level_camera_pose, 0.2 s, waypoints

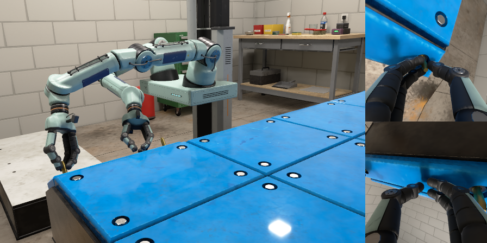R -186 446 1203, 16 56 -82, 92 22 33, 6, tips 0 -16 177, 15 11 175, -15 14 178. L -420 433 1026, 12 84 -52, -44 -43 -79, 3, tips 0 14 177, 15 -13 178, -15 -10 178. Camera 483, -1 28 96, 100 3 0
R454612551516556418592522533006t500500500i500500500m500500500 L395608507512584448456457421003t500500500i500500500m500500500

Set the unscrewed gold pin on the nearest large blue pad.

R455615550517556419592521533028i500543510 L395609506512584448477451416000t500494498i500504498m500503499
